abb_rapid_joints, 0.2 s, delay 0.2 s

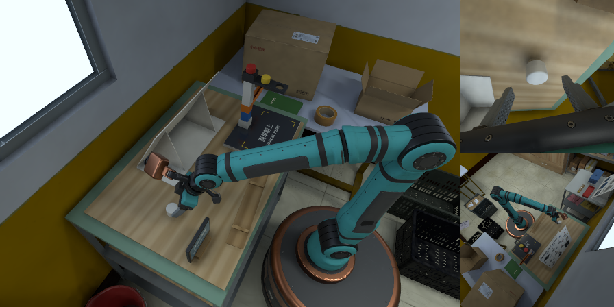R joints -24 -5 118 0 37 0, 638 253 94, 46 21 -86, -40 92 0, 78. Base. Camera 297 618 959, 25 -58 -78, -90 -43 4
MoveAbsJ [-23.5,-5.2,117.6,0.5,37.3,-0.5], vmax, fine, tool0;
g_MoveTo 78.2;
Set_base [0.0,0.0,0.0];

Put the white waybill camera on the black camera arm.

MoveAbsJ [-23.6,-1.9,118.7,0.5,32.9,-0.5], vmax, fine, tool0;
Set_base [0.2,0.2,0.0];
